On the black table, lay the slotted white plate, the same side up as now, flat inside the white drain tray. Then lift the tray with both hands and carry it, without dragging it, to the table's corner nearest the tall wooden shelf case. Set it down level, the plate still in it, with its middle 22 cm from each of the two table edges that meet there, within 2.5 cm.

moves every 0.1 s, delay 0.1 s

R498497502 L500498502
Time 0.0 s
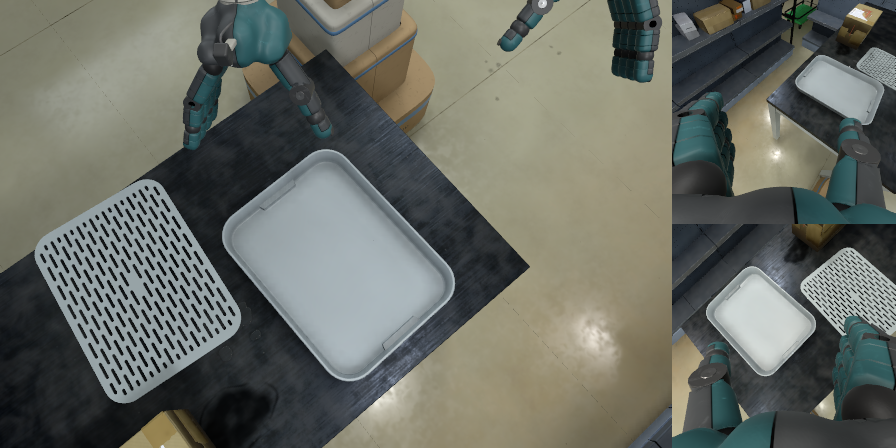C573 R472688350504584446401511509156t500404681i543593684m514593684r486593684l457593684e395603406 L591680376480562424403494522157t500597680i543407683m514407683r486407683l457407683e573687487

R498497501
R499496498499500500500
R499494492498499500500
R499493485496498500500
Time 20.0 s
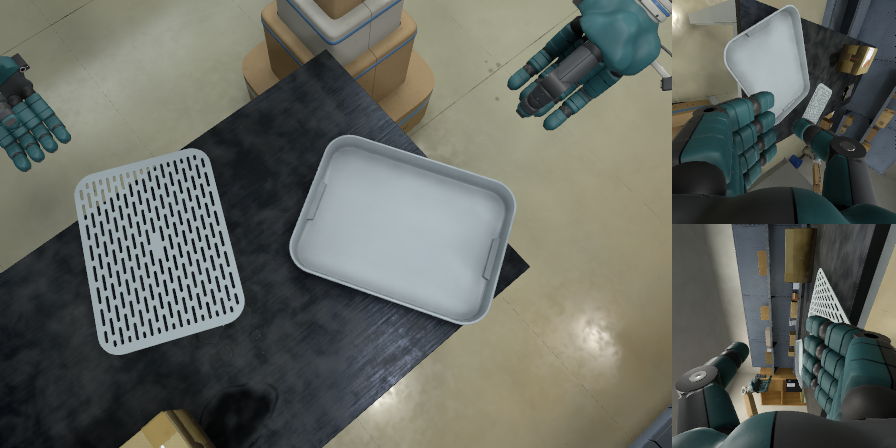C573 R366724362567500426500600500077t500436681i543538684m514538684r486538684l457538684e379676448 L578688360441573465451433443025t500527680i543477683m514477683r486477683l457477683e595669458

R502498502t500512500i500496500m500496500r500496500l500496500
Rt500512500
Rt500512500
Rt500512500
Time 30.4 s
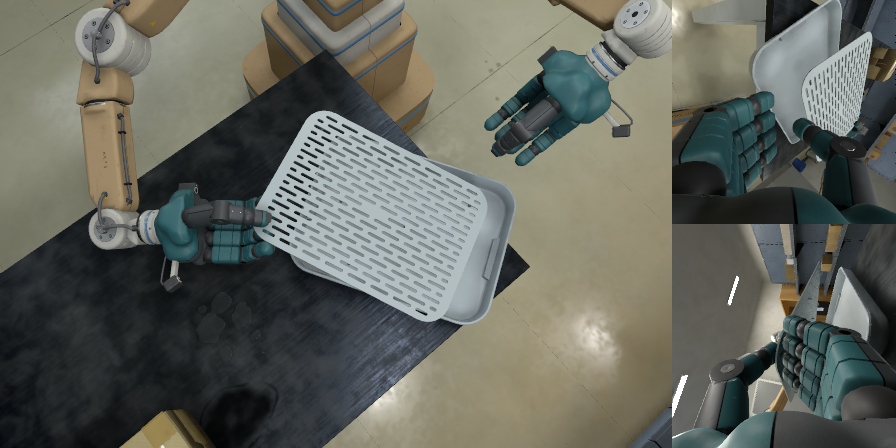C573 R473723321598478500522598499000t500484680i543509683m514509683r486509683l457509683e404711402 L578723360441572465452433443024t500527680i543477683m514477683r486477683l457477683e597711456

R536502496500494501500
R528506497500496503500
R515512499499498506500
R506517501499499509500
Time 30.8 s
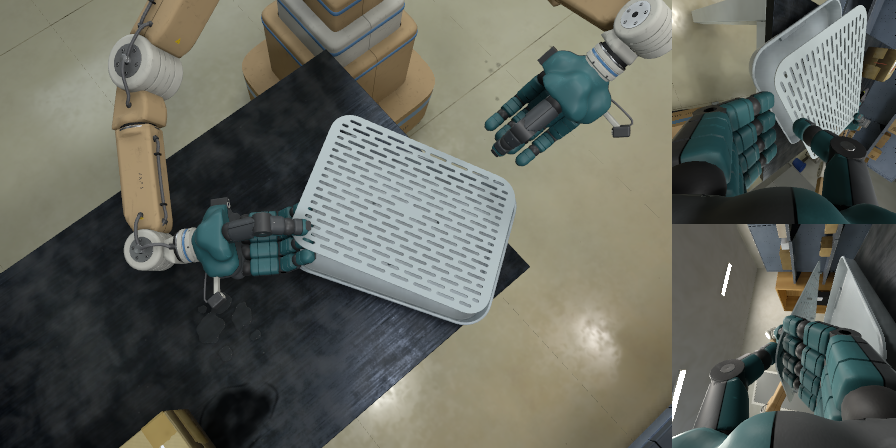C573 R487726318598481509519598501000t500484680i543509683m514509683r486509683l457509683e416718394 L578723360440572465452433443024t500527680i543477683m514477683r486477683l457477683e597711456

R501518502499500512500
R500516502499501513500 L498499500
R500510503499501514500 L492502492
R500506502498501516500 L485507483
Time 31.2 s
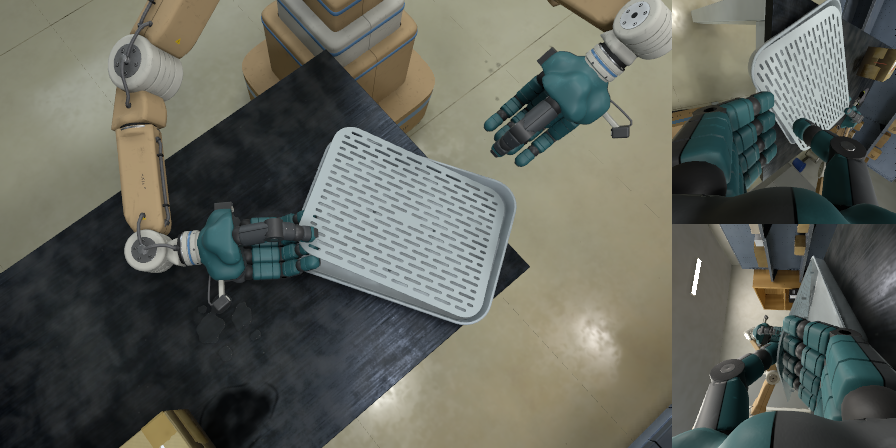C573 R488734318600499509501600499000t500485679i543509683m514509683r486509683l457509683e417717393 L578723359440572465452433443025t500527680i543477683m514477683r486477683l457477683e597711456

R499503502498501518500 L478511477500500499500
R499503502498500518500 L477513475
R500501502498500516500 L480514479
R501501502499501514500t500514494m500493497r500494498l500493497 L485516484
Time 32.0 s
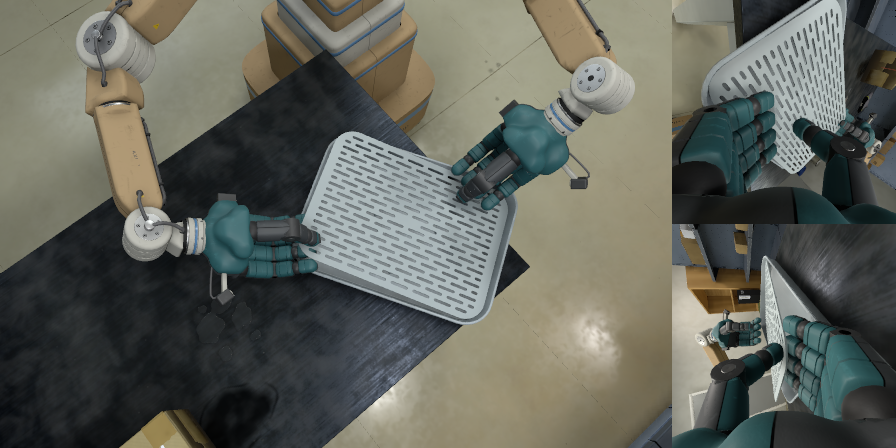C573 R488739318591540508461592496000t500487678i543509683m514509683r486509683l457509683e409704394 L564737343440573466451434443025t500527680i543477683m514477683r486477683l457477683e587698447

R500498502500500500500 L500498504
hold
hold
hold
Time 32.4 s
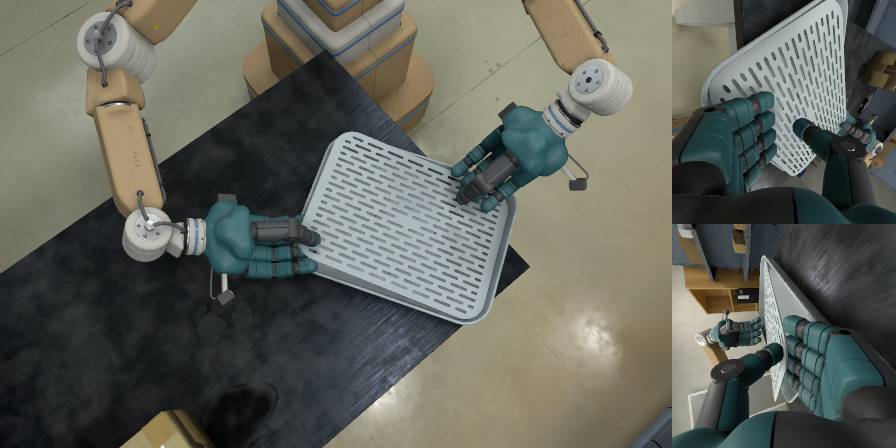C573 R488739318591540508460592496000t500487678i543509683m514509683r486509683l457509683e409704394 L564737342441573465452433443025t500527680i543477683m514477683r486477683l457477683e586698447

R499497503500500501500 L499500505
L499502505
R500497502m500492497l500492497 L499504505
L499504505
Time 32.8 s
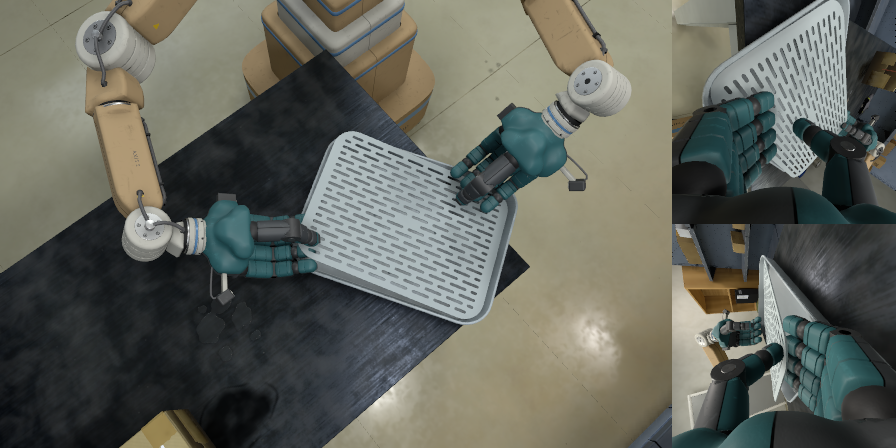C573 R488739318591540508460591497000t500487678i543509683m514509683r486509683l457509683e409703394 L564738342441573465452433443025t500527680i543477683m514477683r486477683l457477683e586698447

L499504505
L499503505
L499503505
L499503505
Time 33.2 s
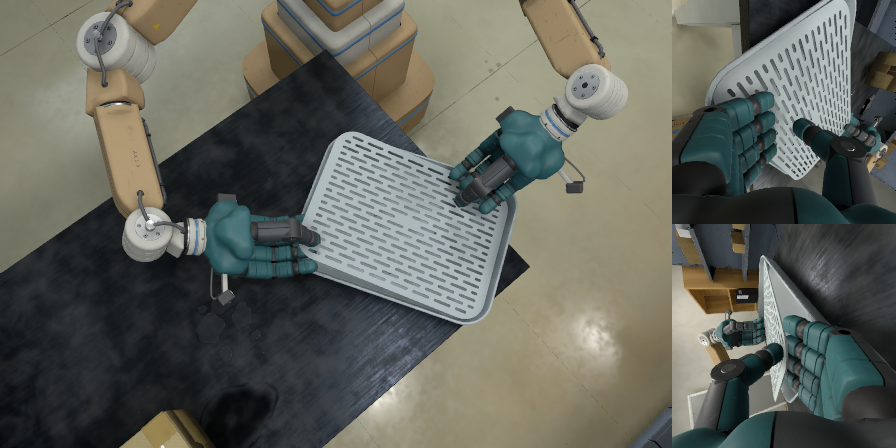C573 R488739318591540508460591496000t500487678i543509683m514509683r486509683l457509683e409703394 L565741342441573465452433443025t500527680i543477683m514477683r486477683l457477683e586699447

L499503505
L499504505
Rt500512495l500491496 L499497505
Li500498501
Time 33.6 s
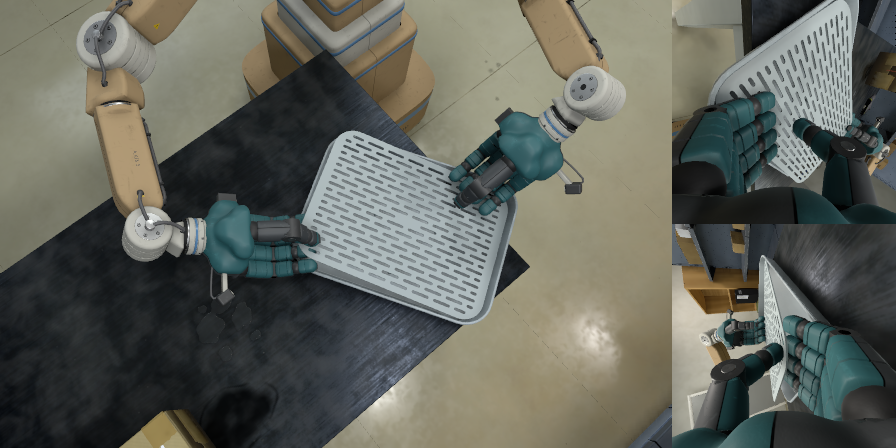C573 R488739318591541508460591497000t500487678i543509683m514509683r486509683l457509683e409704394 L565742342441573465451433444023t500527680i543478683m514478683r486478683l457478683e586700448

hold
R500497503
hold
hold
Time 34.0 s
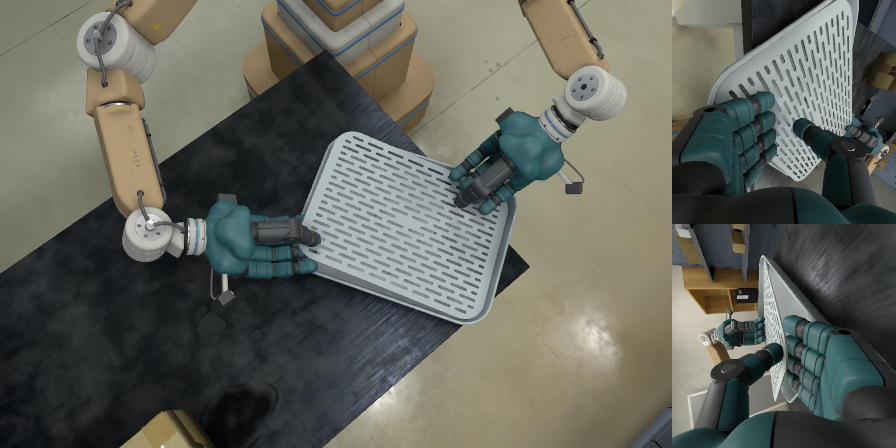C573 R488739318591540508460591497000t500487678i543509683m514509683r486509683l457509683e409704394 L565742342441573465451434443024t500527680i543477683m514477683r486477683l457477683e586699447

R500496503t500507498i500496499m500495498r500496499l500495498 L499498505
R500495503t500501500i500499500m500499500r500499500l500499500 L499499505
R500494502t500499500i500501500m500501500r500501500l500501500
R499494502t500499500i500502500m500502500r500502500l500501500 L498500505
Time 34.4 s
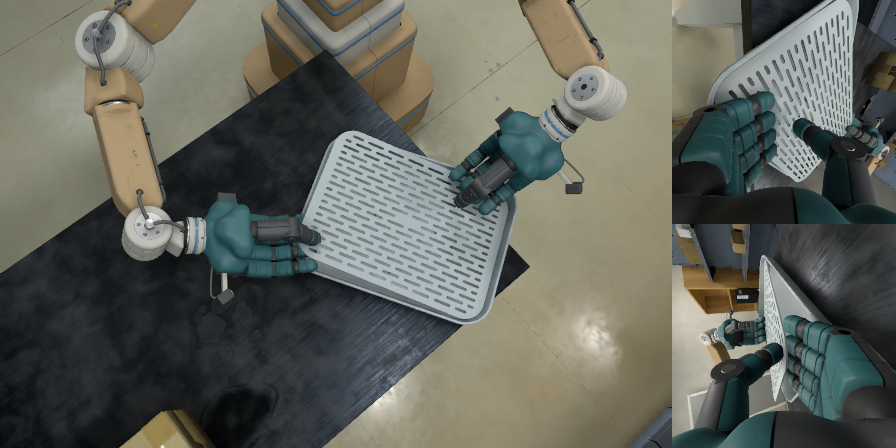C573 R488738318591541508460591496000t500486679i543510683m514510683r486510683l457510683e409703394 L565742342441573465451433443024t500527680i543477683m514477683r486477683l457477683e586699447

R495496502t500498499i500502499m500502499r500502499l500502499
R490498501t500497499i500502499m500502499r500502499l500502499 L498501505i500498501
R486500501t500497500i500502500m500503500r500502500l500502500
R487501501t500498500i500502500m500503500r500502500l500502500
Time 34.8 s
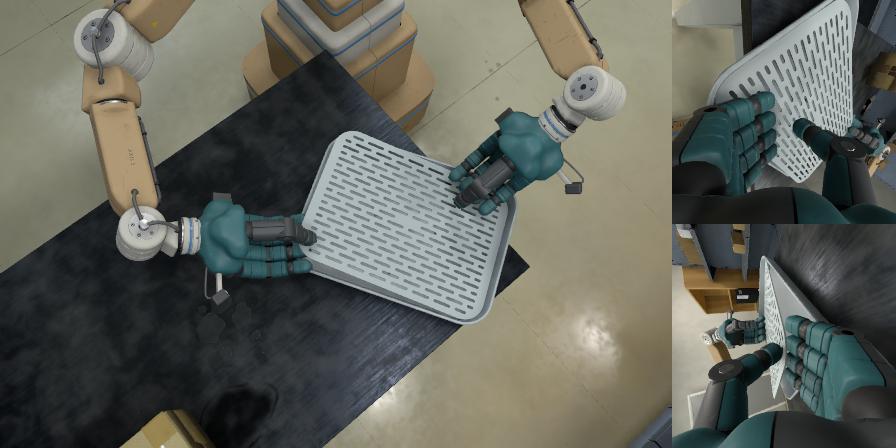C573 R485738318591541508460591496003t500484678i543513683m514513683r486513683l457513683e408702394 L565742342441573465451433443024t500527680i543477683m514477683r486477683l457477683e586700447

R488502501t500501500l500501500 L499500506
R488503501t500499501i500503500m500505500r500503500l500503500
R487503502t500491501i500510500m500510499r500509499l500510500 Li500497502
R486502501t500490502m500511500r500512500
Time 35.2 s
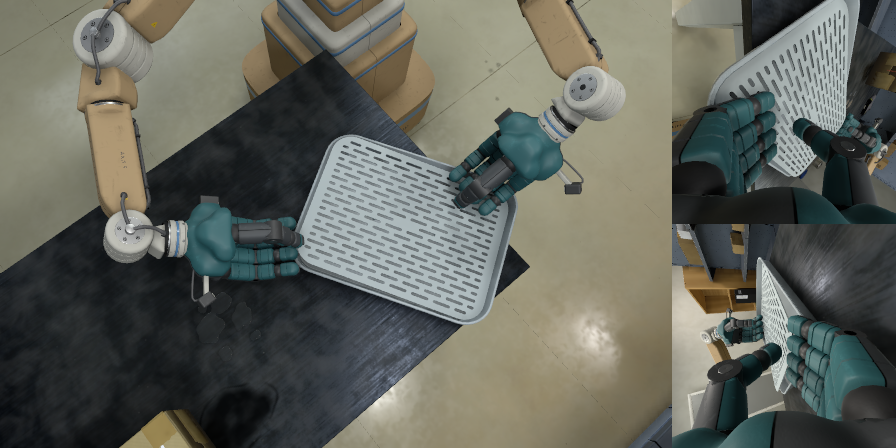C573 R479740317591540508460592496007t500483678i543516683m514516683r486516683l457516683e408702394 L565742342441573465451434443024t500527680i543477683m514477683r486477683l457477683e586700448

R484501501t500491501m500508500r500508500
R484500501t500494501
R490499502i500501500m500501500l500501500
Li500497501
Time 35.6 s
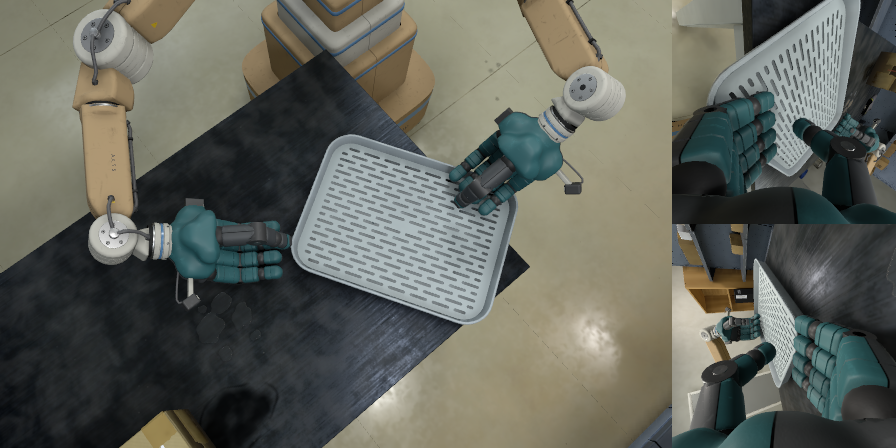C573 R473742316591540508460591497025t500474680i543525683m514525683r486525683l457525683e408702394 L565742342441573465451434443024t500527680i543477683m514477683r486477683l457477683e586700447

R500497503
hold
Rt500499500
hold
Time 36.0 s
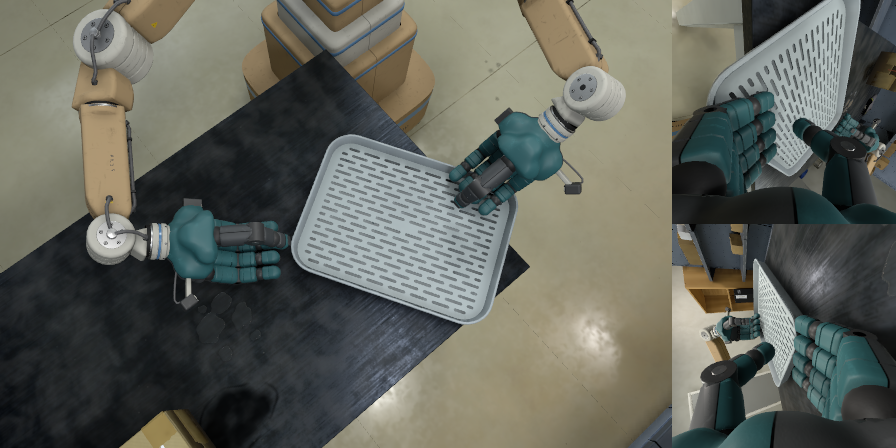C573 R473741317591540508460591496026t500473680i543525683m514525683r486525683l457525683e408702394 L565742343441573465451434443025t500527680i543476684m514476683r486476683l457476683e586700447

hold
R499498502
hold
hold
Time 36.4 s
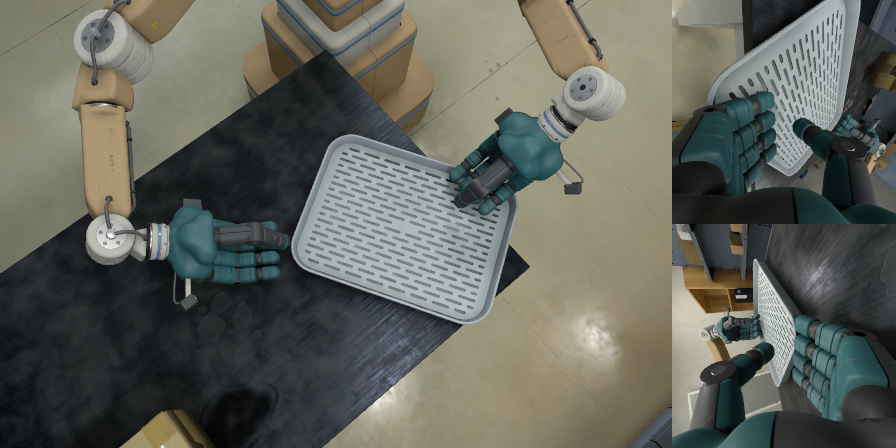C573 R472742316591540508460591497027t500472680i543525683m514525683r486525683l457525683e408702394 L565742343441573465451434443025t500527680i543476684m514476684r486476684l457476684e586700447

R500497503
hold
R500496503500500502500 L499492505t500502500i500495501m500498500r500498500l500498500
R500495502499499506500 L500480505
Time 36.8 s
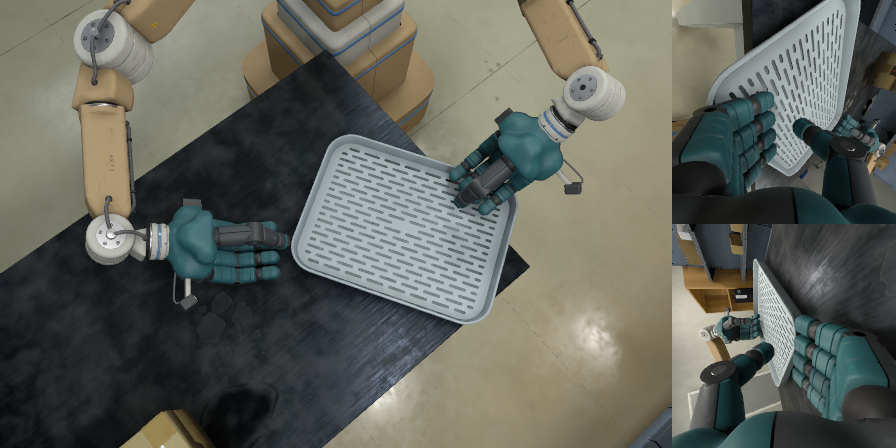C573 R472742317591541508459591497027t500472680i543525683m514525683r486525683l457525683e408702394 L565742343441573465451434443025t500527680i543476684m514476684r486476684l457476684e586700447

R501492502498498510500 L508474508497500500500i500497501m500499500r500499500l500499500
R502490503497497514500 L523480513494501500500i500499500
R503490503497497517500 L535493517492501500500i500501500
R504490502497497518500 L539500518492502499500
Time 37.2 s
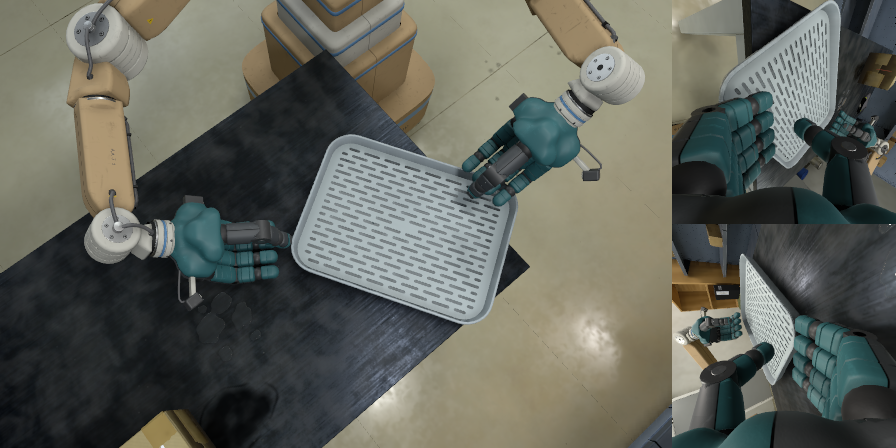C573 R473740317582556510445583493027t500472680i543525683m514525683r486525683l457525683e408697393 L571734345442571461451431447028t500528680i543474684m514474684r486474684l457474684e589703450

R503493502497497517500 L539506518492502499500
R502498501497497517500 L537510517493501500500
R503502502497497516500 L530514514495501500500
R505504502498497514500 L519515508496501500500
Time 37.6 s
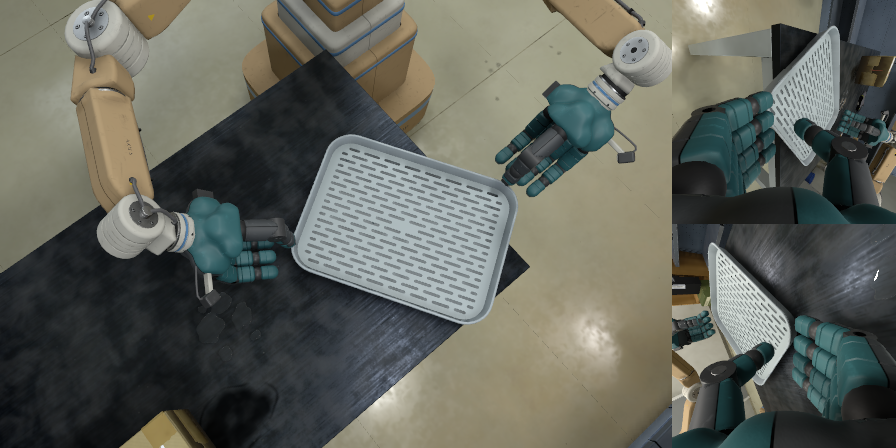C573 R474739316565575511426566487027t500472680i543525683m514525683r486525683l457525683e410692390 L588738352442568455449426456028t500528680i543475684m514475684r486475684l457475684e598713457

R507508503498498510500 L506515501
R511512504499499505500 L495514496
R512513505499500502500 L488511493500500499500
R513513505 L487511493
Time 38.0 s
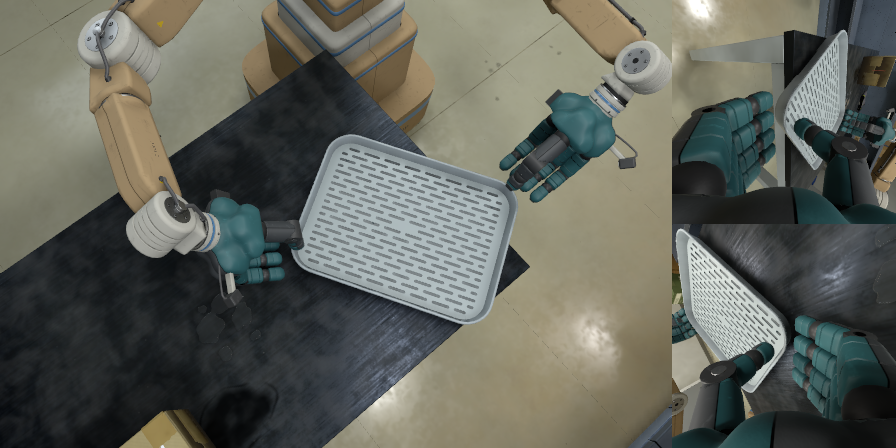C573 R478744317554583512419556483027t500472680i543525683m514525683r486525683l457525683e413696388 L590745350441566454448425458028t500528680i543475684m514475684r486475684l457475684e600715459

R509509504 L490508496
R505503504500500500500 L496503500
hold
hold
